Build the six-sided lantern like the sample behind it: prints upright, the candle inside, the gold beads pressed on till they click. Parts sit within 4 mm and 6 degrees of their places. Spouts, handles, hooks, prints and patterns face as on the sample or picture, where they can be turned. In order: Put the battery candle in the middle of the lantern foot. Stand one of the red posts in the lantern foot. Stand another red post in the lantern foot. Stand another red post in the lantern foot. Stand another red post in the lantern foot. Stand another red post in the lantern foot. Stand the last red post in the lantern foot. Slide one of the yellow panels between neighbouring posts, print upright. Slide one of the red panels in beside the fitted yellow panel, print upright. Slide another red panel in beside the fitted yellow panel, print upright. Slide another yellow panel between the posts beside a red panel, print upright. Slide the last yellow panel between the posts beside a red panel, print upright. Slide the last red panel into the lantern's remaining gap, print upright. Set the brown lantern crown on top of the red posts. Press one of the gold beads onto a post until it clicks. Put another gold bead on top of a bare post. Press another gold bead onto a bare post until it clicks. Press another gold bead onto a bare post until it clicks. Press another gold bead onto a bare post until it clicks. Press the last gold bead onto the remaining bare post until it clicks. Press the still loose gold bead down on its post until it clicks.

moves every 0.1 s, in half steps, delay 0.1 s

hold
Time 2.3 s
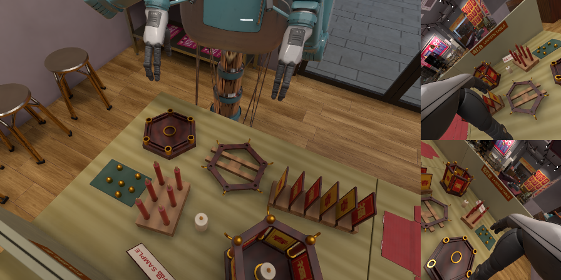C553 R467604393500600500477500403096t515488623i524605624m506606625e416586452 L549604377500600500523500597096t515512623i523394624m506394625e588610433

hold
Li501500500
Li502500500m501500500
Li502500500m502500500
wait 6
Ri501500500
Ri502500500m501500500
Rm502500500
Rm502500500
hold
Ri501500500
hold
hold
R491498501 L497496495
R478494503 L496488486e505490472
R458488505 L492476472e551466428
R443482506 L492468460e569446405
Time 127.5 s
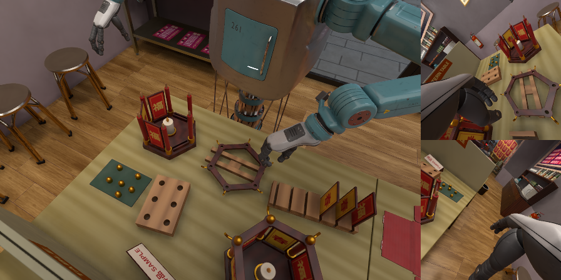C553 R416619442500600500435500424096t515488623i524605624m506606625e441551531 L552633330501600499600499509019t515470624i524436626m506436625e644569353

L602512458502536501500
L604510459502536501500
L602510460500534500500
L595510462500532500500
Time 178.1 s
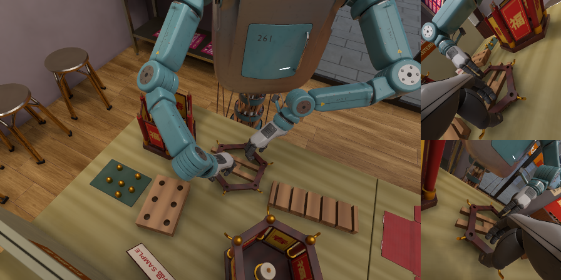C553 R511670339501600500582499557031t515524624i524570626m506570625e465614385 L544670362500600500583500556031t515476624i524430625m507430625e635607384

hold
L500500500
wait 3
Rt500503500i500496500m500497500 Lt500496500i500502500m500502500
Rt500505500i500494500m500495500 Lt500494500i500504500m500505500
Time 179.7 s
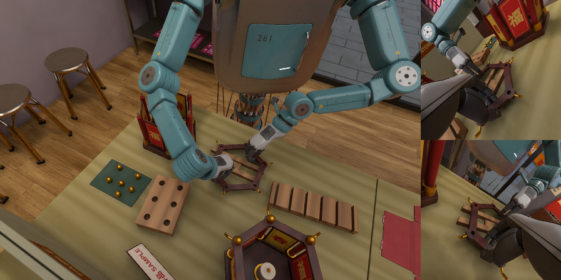C553 R511671339500600500582500557015t515531624i524560626m506561625e465614385 L544671362500600500583500556015t515467624i523437625m507437625e635607385

R500482500t500505499 L500482500m500504499
R498460499 L500462500
R498436499 L500436500e508464484
R500418500 L502418501e509454478
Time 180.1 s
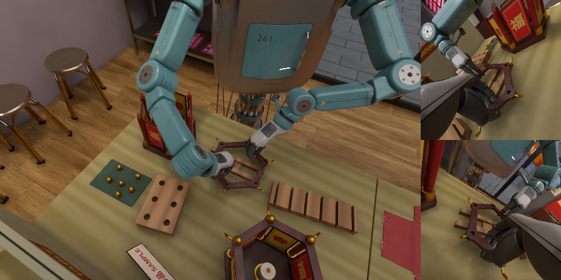C553 R511663339500600500582500557014t515531624i524560626m506561625e463612385 L544663362500600500583500556015t515467624i524437625m507437625e636603383

R500410500 L502410501e505452478
R498408499 L500410500e504452480
R499408497 L500408500e502452482
R501408498e487464483 L499408502e502448482
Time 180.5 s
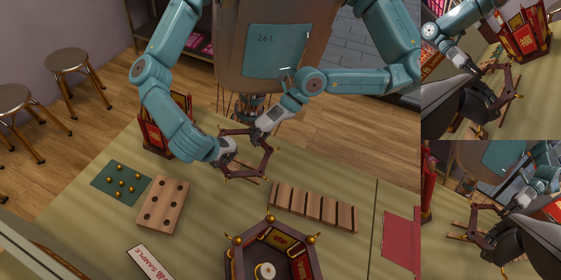C553 R511644339500600500582500557014t515531624i524560626m506561625e460606383 L544644361500600500583500556015t515467624i524437625m507437625e637593379

R500408500e481452481 L500410500
R498412499500500500500e479444480 L500412500
R498428499e484450486 L500430500
R500448500e490464491 L499450502
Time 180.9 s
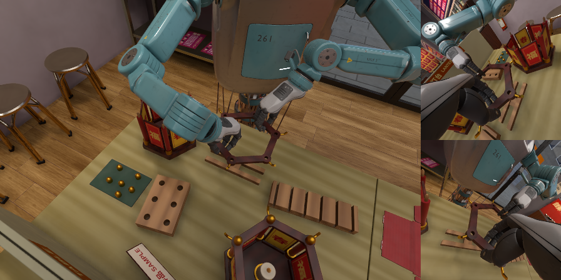C553 R511626339500600500582500557014t515531624i524560626m506561625e456596379 L544626362500600500583500556015t515467624i524437625m507437625e637583375

R500474500 L500474500
R499492497
hold
R500498500 L502500501
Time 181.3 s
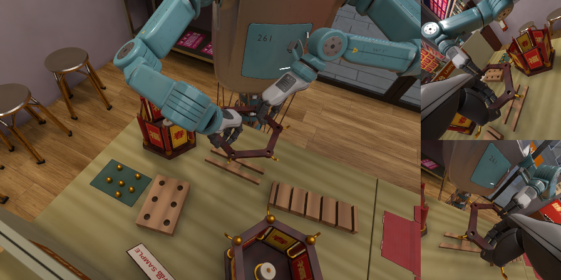C553 R511623339500600500582500557014t515531624i524560626m506561625e456594378 L544623361500600500583500556015t515467624i524437625m507437625e637581375

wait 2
L500500500
hold
B499499500
B494494501
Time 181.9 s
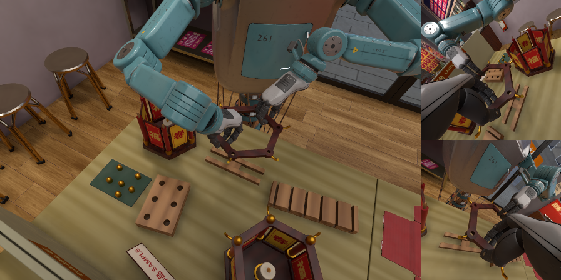C553 R511623339500600500582500557014t515531624i524560626m506561625e456594378 L544623362500600500583500556015t515467624i524437625m507437625e637581375

B486483501
B476472501
B468464502
B464459502
